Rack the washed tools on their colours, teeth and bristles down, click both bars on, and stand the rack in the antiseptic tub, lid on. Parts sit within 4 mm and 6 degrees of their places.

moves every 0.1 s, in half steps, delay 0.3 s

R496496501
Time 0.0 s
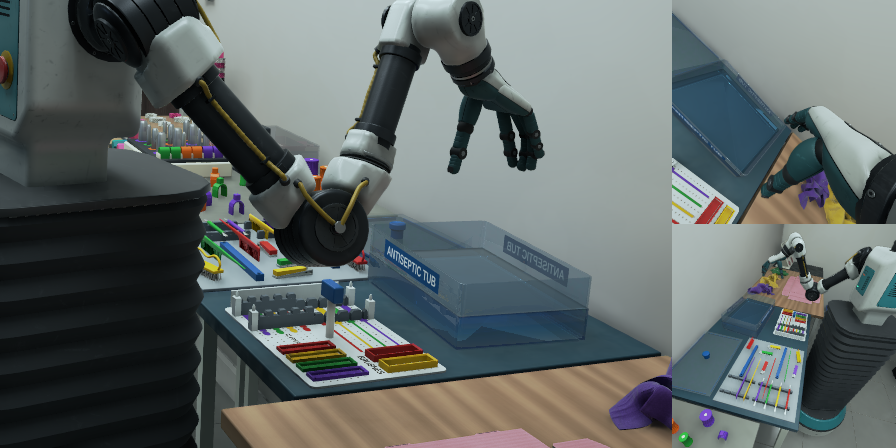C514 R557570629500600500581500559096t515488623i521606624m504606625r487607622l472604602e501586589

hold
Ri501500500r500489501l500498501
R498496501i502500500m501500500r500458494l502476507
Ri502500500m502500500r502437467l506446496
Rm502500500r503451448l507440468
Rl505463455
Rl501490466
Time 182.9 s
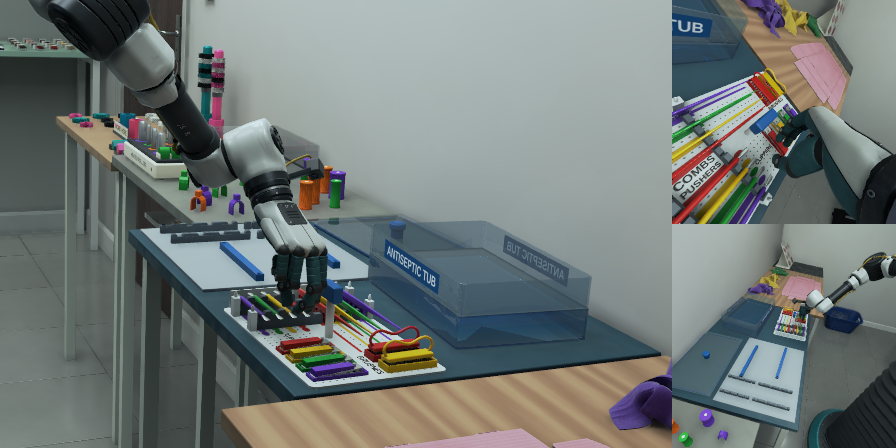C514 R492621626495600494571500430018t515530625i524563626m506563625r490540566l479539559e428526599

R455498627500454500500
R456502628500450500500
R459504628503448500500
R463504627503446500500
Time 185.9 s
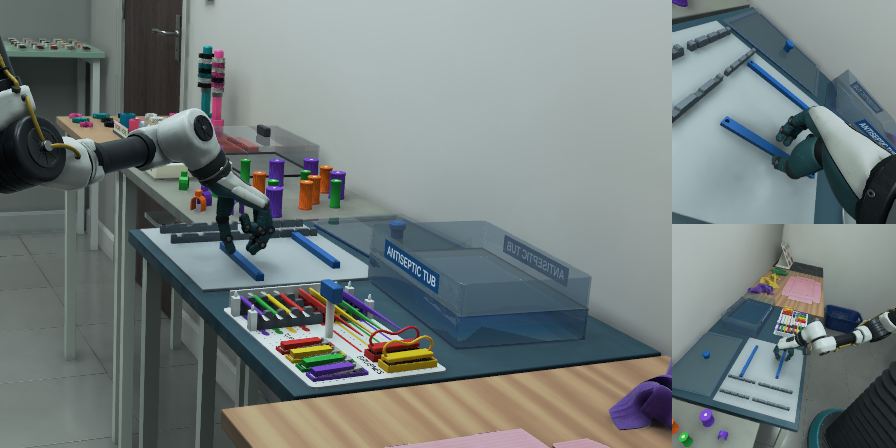C514 R469628709500600500592500539021t515529625i524565626m506565625r490540566l479539559e395578637

R497504500
hold
hold
hold
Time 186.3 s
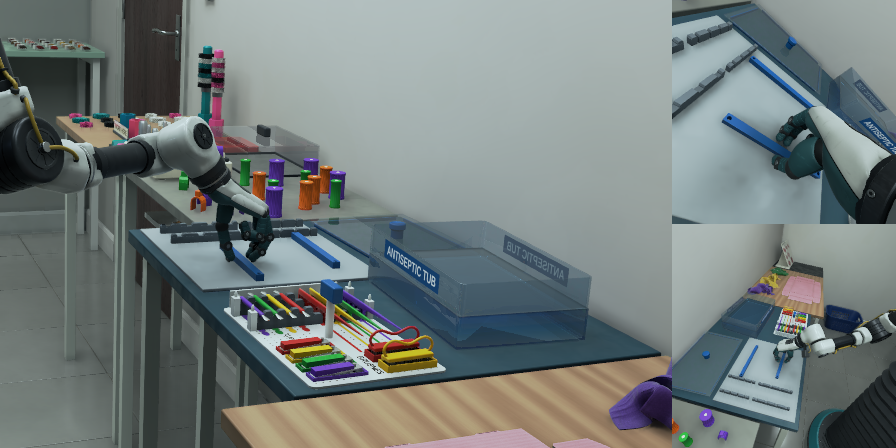C514 R469630709500600500592500539022t515528625i524565626m506565625r490540566l479539559e394579638

R498498501t500507500i500494500m500495500
hold
Ri500495500m500495500
R498498501t500507498i500496499m500497499
Rt500502499i500498499
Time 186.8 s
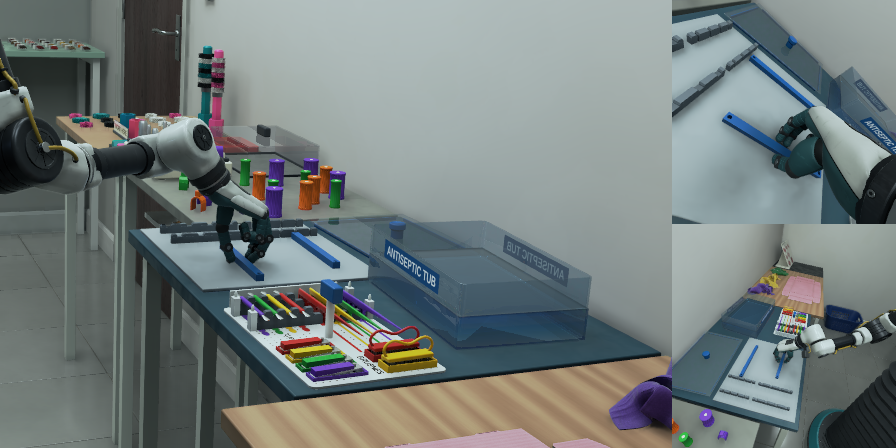C514 R469631709500600500592500539013t515533625i524561626m506561626r490540566l479539559e393579638

R498496501i500498499
R499486498501502502500i500498499
R502474493501508502500t500503499m500497500
R511466475500522500500m500499500
R518466456497538500500t501507498i499497499m500498499r500500499l500500499
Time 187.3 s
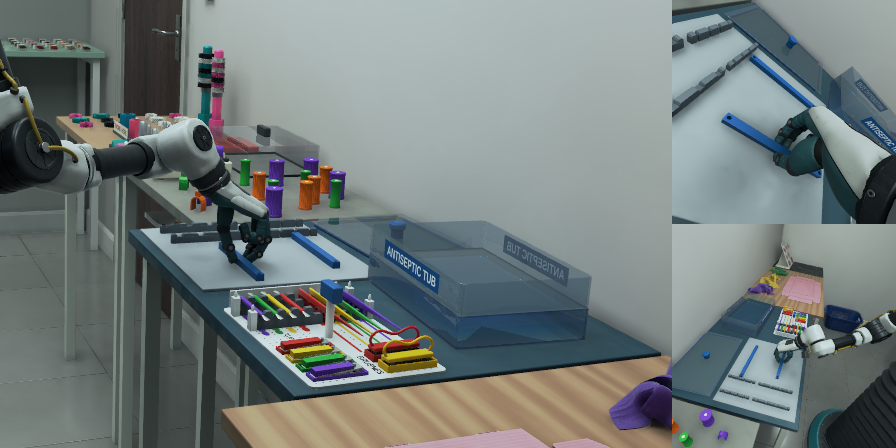C514 R469631709500600500592500539011t515533625i524560626m507560625r490540566l479539559e393579638

R527468436497554500500t501510497i499496499m499496498r500500497l501500497
R533470421500566500500
R539474410500572500500i499495499r500500497l501501497
R540476407500572500500r500500497
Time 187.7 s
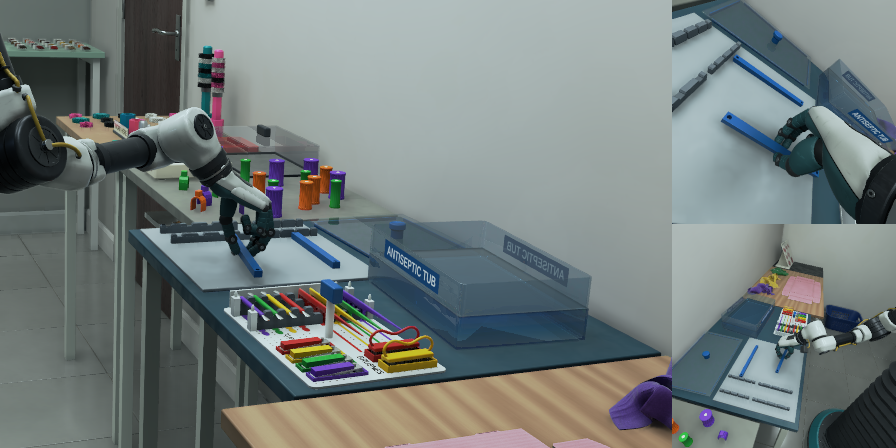C514 R472625703500600500598500521011t515534624i524559625m507560625r490540565l478539559e397577635

R541478406500572500500l500500498
R541480406497574500500r500500497l500500498
R543484404497574500500
R541486409498570501500t501508498i499496498r500501497l500501498
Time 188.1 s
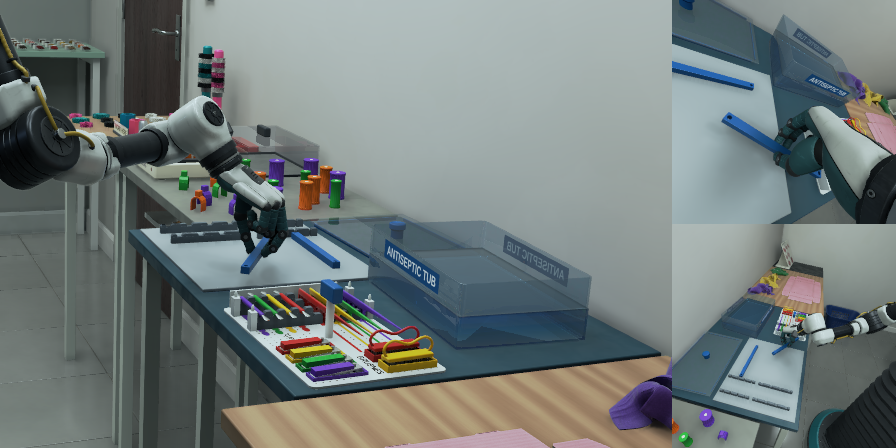C514 R479620685500600501596500473010t515534624i524559626m506560625r490540561l479540555e404572628

R536490418500564500500t501507498
R529494429500556500500
R523500444499546498500t501508498r499501499l500501499
R518502456497536500500t501510498i499495499m500496498
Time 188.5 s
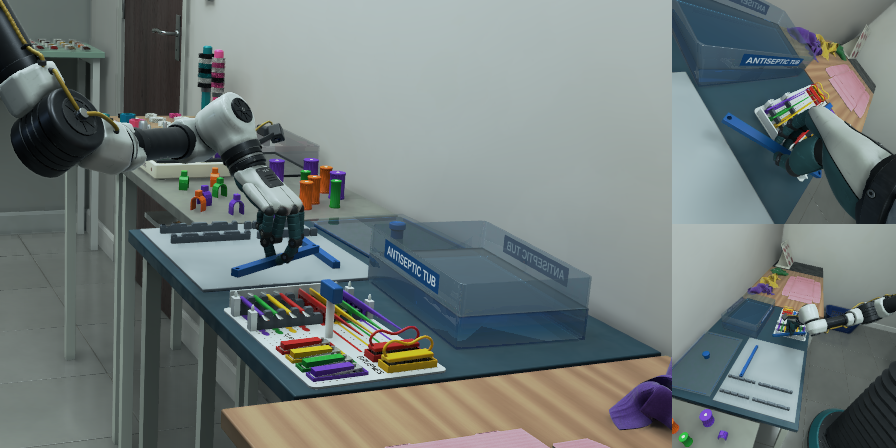C514 R487618668500600500576500435010t515534624i524559626m506560625r491541559l479540553e411567626

R511506473498526501500m500495498r499501499
R506508482500516500500t501510497r500501499
Rt500508497i500496498m500496498
R499500498t500505498i500497499m500497499
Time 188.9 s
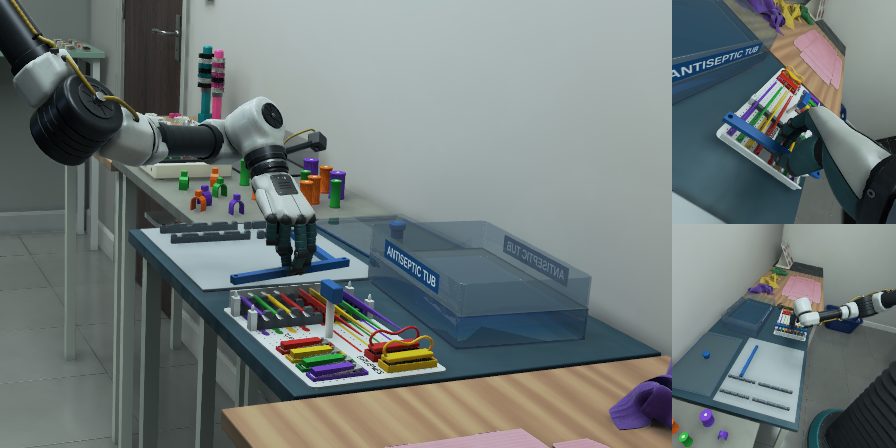C514 R492619656500600500550500414010t515534624i523559625m506559625r490542557l478541552e417562626

Rt500504499m500498499r500500501l500500501
Rt500506498m500497498r500500502
Rt500508498i499496499r500500501
hold
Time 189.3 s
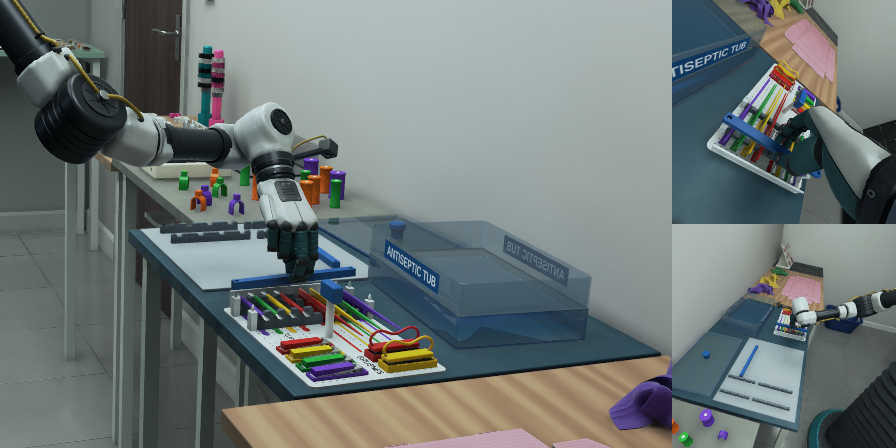C514 R493620654500600500544500410010t515534624i524559625m506559625r490542556l478542551e417562627

Rt501509498m500496499r500500499
Rl501500499
Rt501508498r500501499
R498496501t501507498
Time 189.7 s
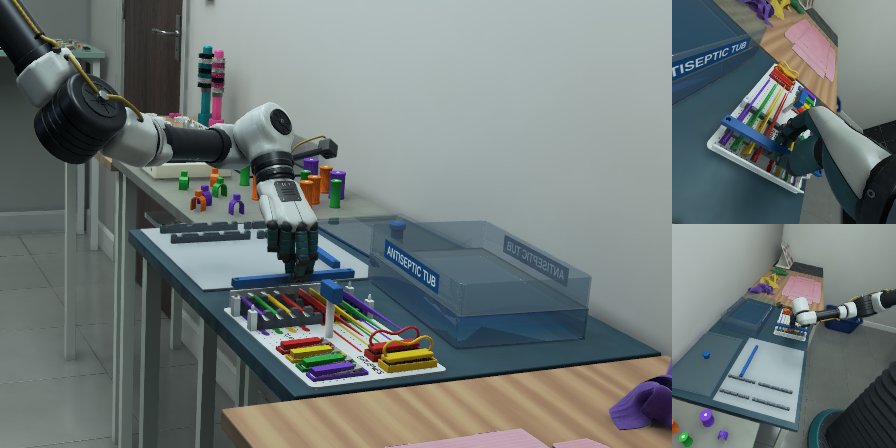C514 R493620654500600500544500410010t514534624i523559625m506560625r490542558l478542552e417562627

Rt501505499i500497499m499497499
Rt500504499r500499501l500499501
Ri500498499m500498499r500499502l500499502
Rt500503499r500499503l500499503
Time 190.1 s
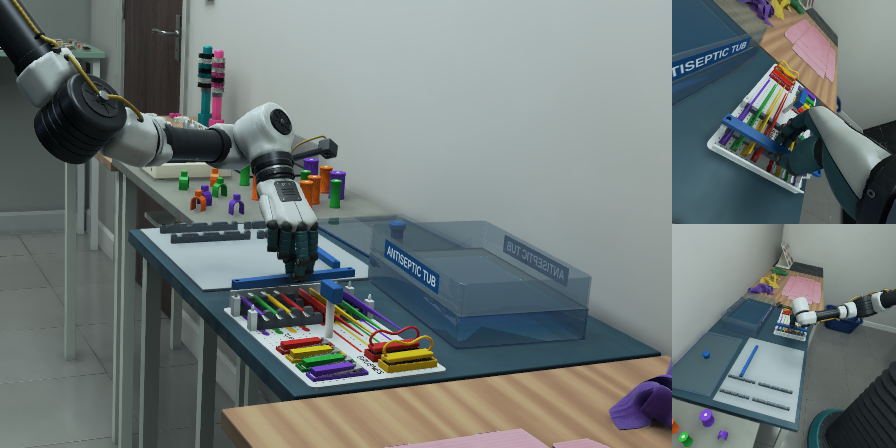C514 R493620654500600500544500410010t514534624i523559626m507560625r490543557l479542551e417562627

Rr500499503
Rt500504499l501499502
Rt501506499m500497499
Rt501507498i500497499r500500499l501500500
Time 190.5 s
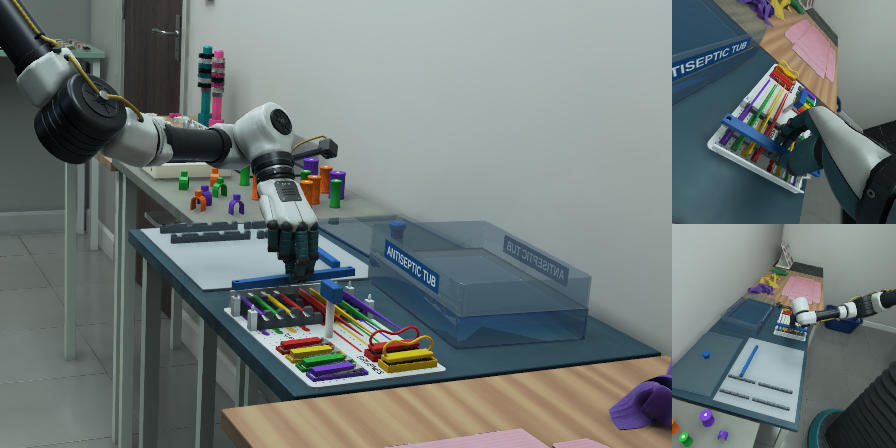C514 R493620654500600500544500410011t514533625i524559625m506560625r490542559l478540554e417562627

R498498501498502501500t501507498l500501499
R498502501500504503500
R500506500499506506500t500506498
R500508500499506506500
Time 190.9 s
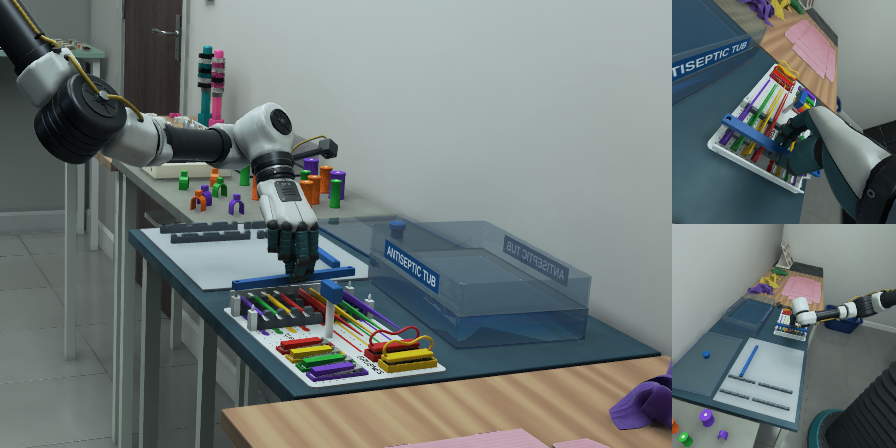C514 R493620654500600500544500410010t515534625i524559625m507560625r490541560l479540555e417562627

R500508500499504506500
R497508500500502503500t501507498i499497499m499496498r499501499l500500499
R498504501t501508498i499496499m499495498
Rr500501498l500501498
